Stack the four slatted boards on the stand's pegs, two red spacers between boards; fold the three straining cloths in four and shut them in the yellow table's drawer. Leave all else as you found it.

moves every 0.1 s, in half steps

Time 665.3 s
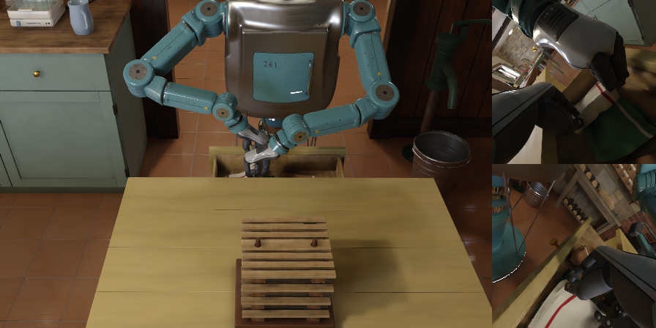C538 R505755577492599490600508502000t515540623i517554625m506545563e416691596 L506755553493599489600508501000t516460623i518445624m507455563e599698580

R528520501498500504500 L526522500500500504500
R525520502 L526520500
R525520502500500504500 L528520501501500503500
R528518501 L526518500500500504500
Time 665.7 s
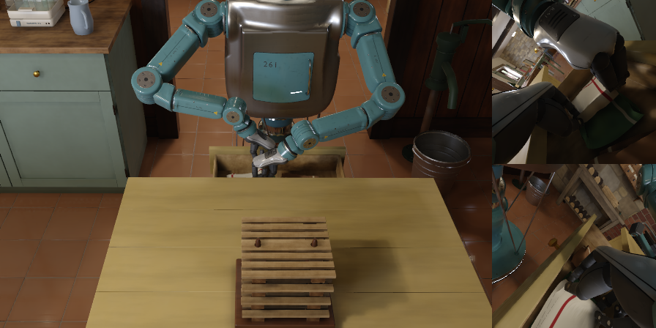C538 R511760577489599490599511502000t515540623i517554625m506545563e422695592 L511760553490599490599510501000t516460623i518445624m507455563e604701583

R534520501500500504500e537516479 L532520500500500504500
R537522500500500504500 L539522501500500504500
R529516499498500504500 L530516500
R515506500 L515508500499500502500
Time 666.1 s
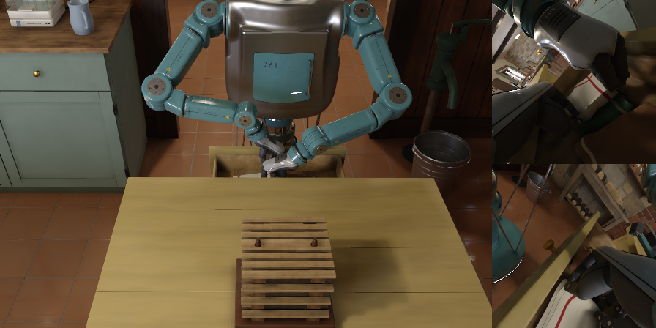C538 R517763577486599490599514502000t515540623i517554625m506545563e429699589 L518763553487599489599513501000t516460623i518445624m507455563e610703586

R504502502 L504504502
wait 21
Rt500504499i500496499
Rt500503499i500497499m500500501
Rt500502499m500500502 Lt501488496i501513495
R500498500t500499500i500500499m500499505 L500498500t500494498i500507497m500501504
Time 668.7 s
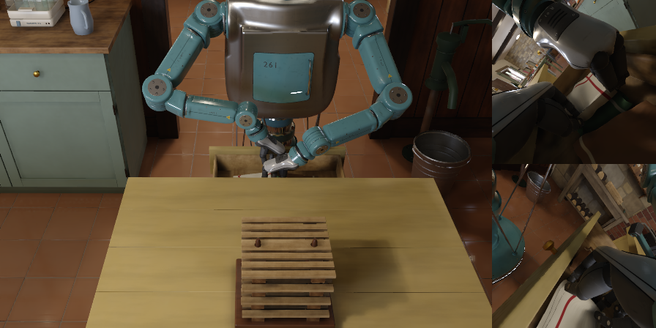C538 R517764577487599489599514502000t515540624i516554625m506545564e430699589 L518764553487599489599513501000t516460623i517445624m507455563e611703586

R503496499t500495501i499505501m500497506 L503496499t499505501i499496501m500502507
R503496499t500492501i499508501m500499505 L503496499t499509501i498492501m499500507
R502496501m500500503 L502496501t499510501i498491501m499500504
R502496501t500493500i499507500m500500502 L502496501t500508501i499492501m500500502
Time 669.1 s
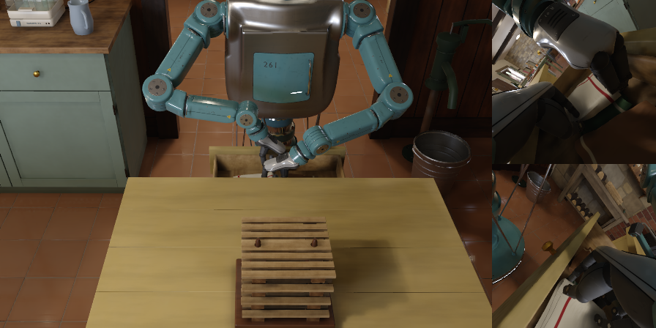C538 R518763577487599490599514502004t515533624i516561625m506543570e430699588 L518763553487599489599513501005t515468624i515439625m506456570e611703586

R503494499t500497500i499503500m500500502 L502494501i500496500m500500502
R503494499t500495500i499505500m500500502 L500494500t501504500i500496500m500500502
R503494499i500503500m500500502 L501494498t500504500m500500502
R504494500t500495500i500505500m500500502 L503494499t500504500i500496500m500500502
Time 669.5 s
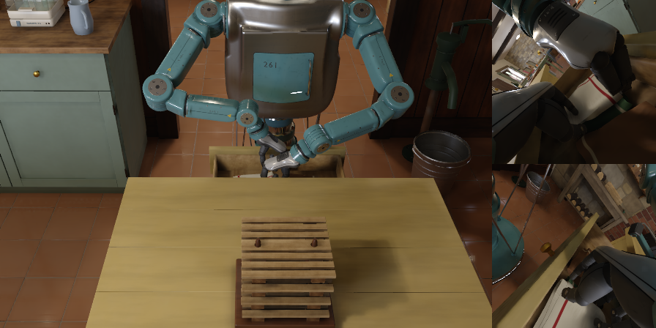C538 R518762577487599489599514501012t515528624i515566625m507543572e430699588 L519762553487599489599513501013t515473624i515433625m506456572e612702586

R504492502 L504490502t500503500e506488496
R502488501501500498500t500497500i500503500 L506486502501500498500m500500501
R498478499500500494500 L506480500500500494500
R496466498501500487500 L509468499501500487500
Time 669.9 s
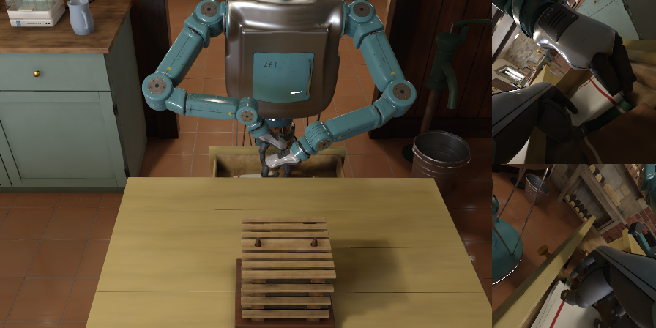C538 R519758577489599490599511501017t515524624i515569625m507543574e430697588 L520759553489599489599511501017t515476624i516431625m506456574e613699585

R495454496501500483500 L513454501501500483500
R493448495501500483500 L516446504501500483500
R492448492501502487500t501500500 L517446501501500487500
R489448491499504493500 L518446499502496494500
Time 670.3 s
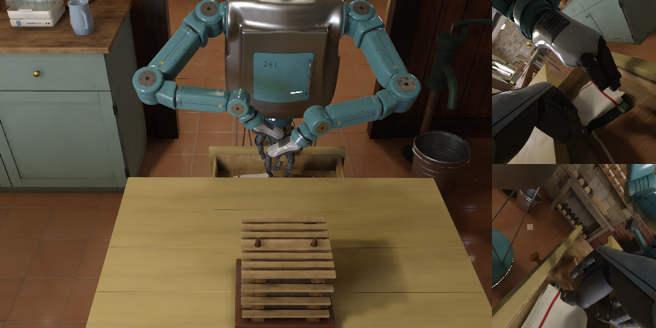C538 R518748576500599490600500501018t515524624i515570625m507543574e423693590 L524748553500599489600500501017t515476624i516431625m506456574e614692581

R486448488496506498500t500503500i500498500 L521446496503492499500
R478448485494510500500t501507499i501493499m500500499 L523446492502486501500
R473448480492514499500t500504500i500496500m500500501 L524446490503480503500
R468450478490516498500t500504499i500496499m500501500 L524444488503476503500
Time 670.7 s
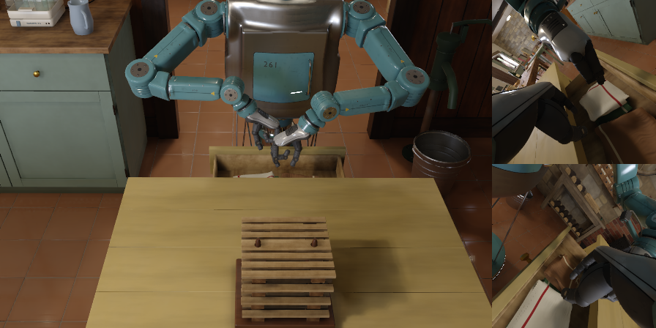C538 R514738573501599486600499495012t516528624i516566625m507543573e418687591 L528738552501600491600500510017t515476624i516431625m506456574e620687582

R470454479490516498500t499499500i499500500m500501501 L522450489504478502500
R476466484493512497500t500501500i500498500 L516464492502484501500e515476500
R485480489496508498500t500507498i501492498m500500498 L509478493502490501500
Rt500499501i500500501m499500500
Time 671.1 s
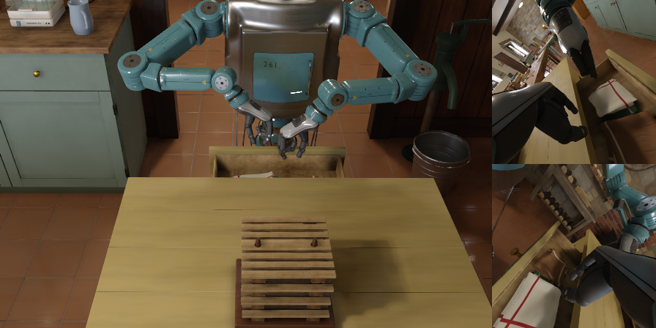C538 R508729569501598480599496484008t515531624i516562625m507544574e413684594 L532728550500600493597501524017t515476624i516431625m506456574e623682582

Rt500502500i500498500
Rt500496501i499505501
Rm500500501
L500500500
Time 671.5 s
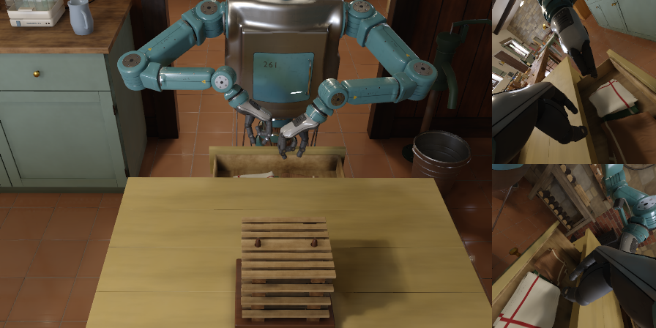C538 R508728569501598480599496484009t515530624i515564625m506544574e413683594 L532727550500600493597501525017t515476624i516431625m506456574e623682582

Ri500501500
B493501500
L500500500500498500500 B479501500
B464500500
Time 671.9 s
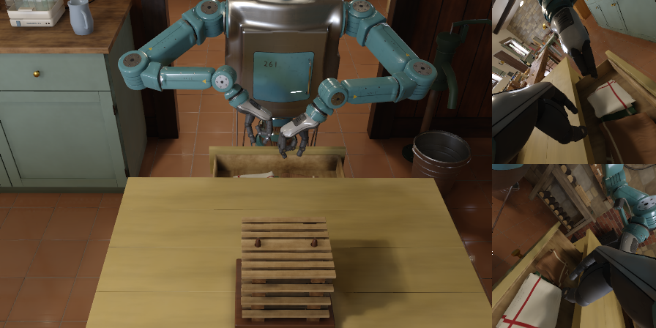C538 R508729570501598480599496484010t515529624i516564625m506544575e413684598 L532728551500600494597501525017t515476624i516431625m506456574e623682586

R500496506 B453500500
B447500500
B446500500
B450500500
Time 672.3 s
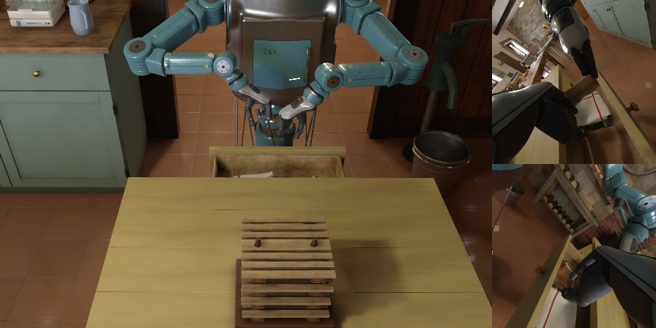C538 R508728595501598480599496484010t515529624i516564625m506544575e413683621 L532727577500600493597501526017t515476624i516431625m506456574e623682609

L500500500 B459500500
B471500500
B487500500
hold
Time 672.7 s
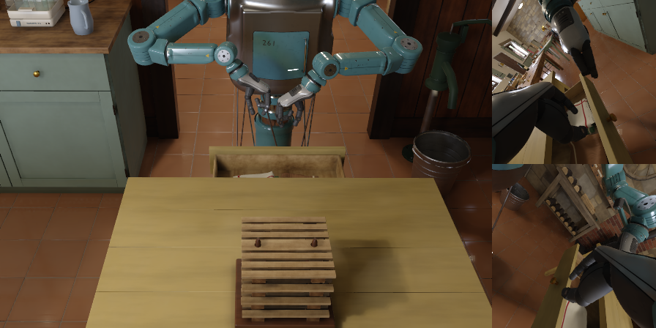C538 R507728610501598479599496484010t515529624i516564625m506544575e412683635 L532727591501600493597501526017t515476624i516431625m506456574e623682622

hold
hold
hold
hold
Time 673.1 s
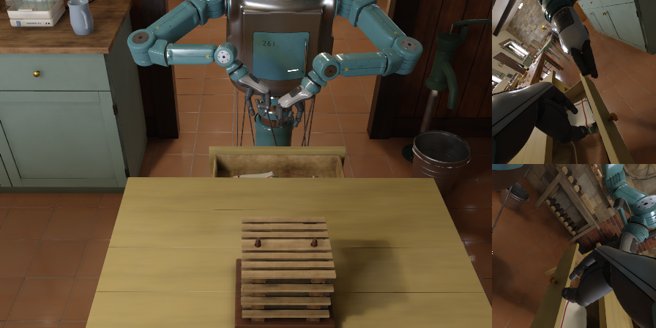C538 R507728608501598480599496484010t515529624i516564625m506544575e413683634 L532727590501600493597501526017t515476624i516431625m506456574e623682622

hold
R499512497493496501500t500503500i500497500
R497528497486492503500m500500499
R496544494481488503500t500501500i500499500m500499500
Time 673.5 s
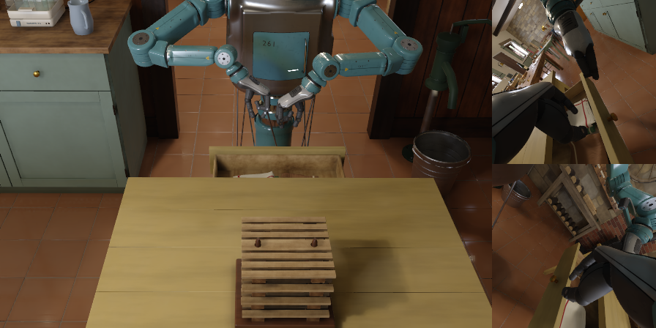C538 R507731608500597475599496487008t515531624i516562625m506544574e412685635 L532727590501600493597501526017t515476624i516431625m506456574e623682622

R495554491474486505500t500504500i500496500
R495560491471488503500
R494562493471490503500i500496500
R496564494471492503500t500503500i501495500m500501500
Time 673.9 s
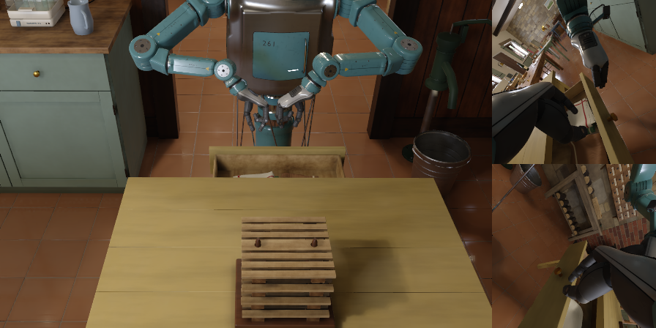C538 R506744605501590456600498497002t515534624i516559625m506543574e412692640 L532727590500600493597501526017t515476624i516431625m506456574e623682622

R496564494471494503500t500503500
R496564494471496503500t500503500i501495500
R498562495473496502500t499504500i500495500
R500556489476498501500
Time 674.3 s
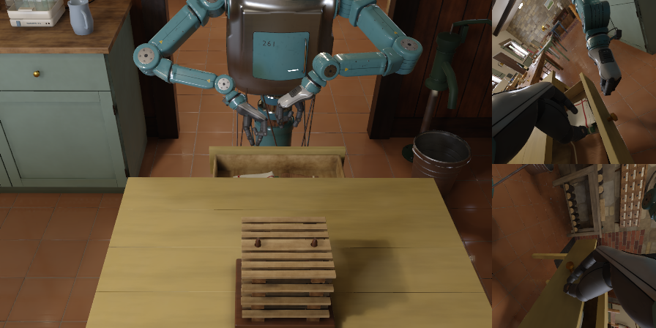C538 R505757603501579438600500501000t515538624i517554626m506544574e413702647 L532727590500600493597501526017t515476624i516431625m506456574e623682622

R499548482478500500500t500504500
R499536480485500500500t500504500
R499522482491500501500t500502500i500497499
R500510489t501506498i502492497m500500499
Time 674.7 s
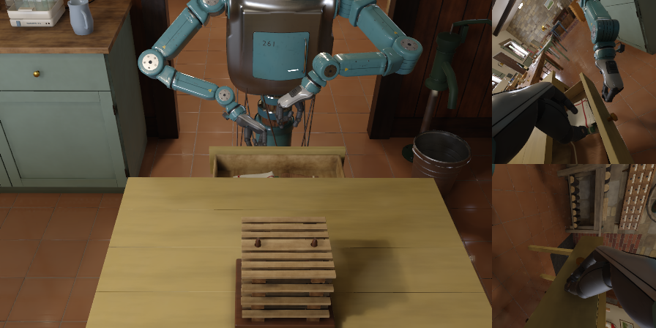C538 R505765599501571430600500501000t515540625i516552626m506544574e415708651 L532727590501600493597501526017t515476624i516431625m506456574e623682622

Rt501504498i501494498m500500497
hold
Rm500500497
Rm500500497
Rt500503499i501496499m500500497
hold
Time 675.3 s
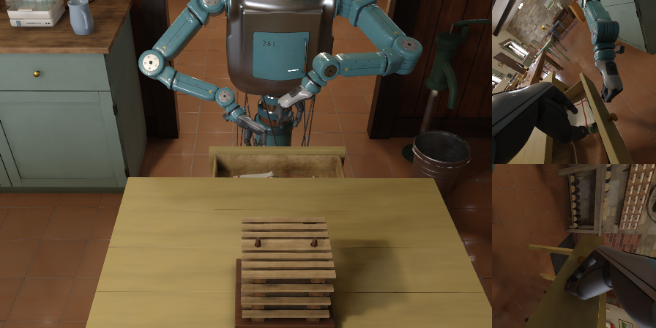C538 R505765599501571429600500501000t515540624i517551625m506544569e415708651 L532727590501600493597501526017t515476624i516431625m506456574e623682622

R499500497
hold
hold
hold
R501500498
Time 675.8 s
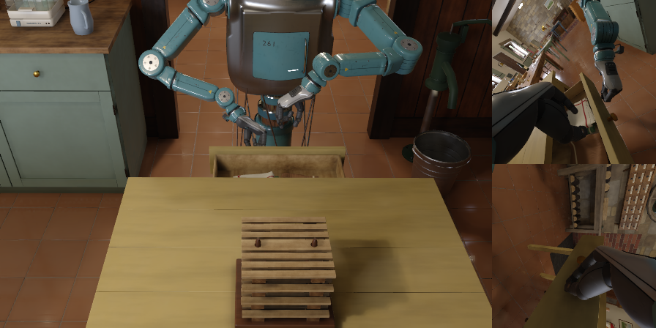C538 R505765598501571429600500501000t515539624i517550625m506544569e415708651 L532727590501600493597501526017t515476624i516431625m506456574e623682622

R500500494
R500500489
R501500487498500499500i500497499
R500500485t500503499
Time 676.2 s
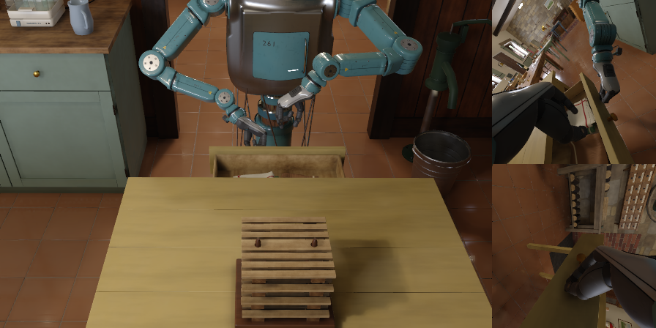C538 R505765596501570429600500501000t515539624i517550625m506544569e416708650 L532727590501600493597501526017t515476624i516431625m506456574e623682622

R501502483498500499500
R501502477497500501500t500506498i501495498
R499502471497500501500t501512495i503488495m500500499
R499502467496500500500t501517492i503484492m500500497
